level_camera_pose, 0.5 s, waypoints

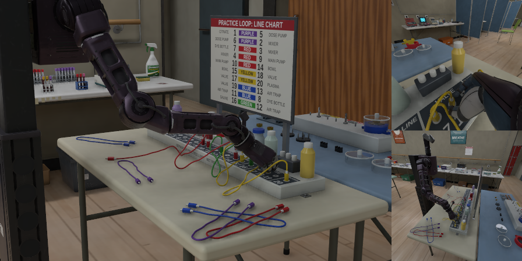R 215 465 1533, 21 79 58, 85 15 -51, 12, tips 12 23 104, 13 57 105, 6 37 61, -8 34 54, -17 33 49. Base. Camera 526, 0 22 97, 100 0 0
R554616633521579558585515449012t500500500i500500500m500500500r500500500l500500500 B500500500

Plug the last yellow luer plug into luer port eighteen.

R554598614524574562581519445015t501497500i500501500m500500502r500500501
